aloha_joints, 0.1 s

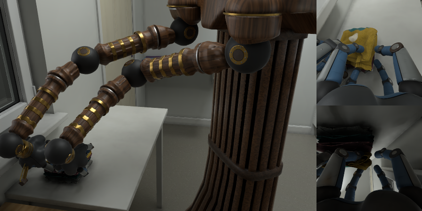R joints -3 82 -125 47 92 -107 121, 717 -148 894, -29 -72 -63, 43 -69 59, 50, tips 0 -34 179, 35 0 179, 0 35 178, -34 0 179. L joints -58 75 113 95 -42 -113 -20, 604 -86 893, -16 -77 -62, -88 -17 44, 49, tips 0 34 179, 34 0 179, 0 -34 179, -34 0 178. Torso joints 381. Base. Camera 573 926 1521, -28 -88 -38, -95 30 -1
[-1.014, 1.307, 1.970, 1.662, -0.737, -1.969, -0.357, 0.25, 0.000, 0.034, 0.179, 0.034, 0.000, 0.179, 0.000, -0.034, 0.179, -0.034, 0.000, 0.178, -0.052, 1.437, -2.182, 0.825, 1.614, -1.873, 2.107, 0.25, 0.000, -0.034, 0.179, 0.035, 0.000, 0.179, 0.000, 0.035, 0.178, -0.034, 0.000, 0.179, 0.381, 0.000, 0.000, 0.000]

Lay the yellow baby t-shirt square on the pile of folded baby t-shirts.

[-1.012, 1.313, 1.960, 1.669, -0.758, -1.952, -0.368, 0.25, 0.000, 0.034, 0.179, 0.034, 0.000, 0.179, 0.000, -0.035, 0.179, -0.034, 0.000, 0.178, -0.055, 1.440, -2.171, 0.824, 1.614, -1.857, 2.113, 0.25, 0.000, -0.034, 0.179, 0.035, 0.000, 0.179, 0.000, 0.035, 0.178, -0.034, 0.000, 0.178, 0.381, 0.000, 0.000, 0.001]
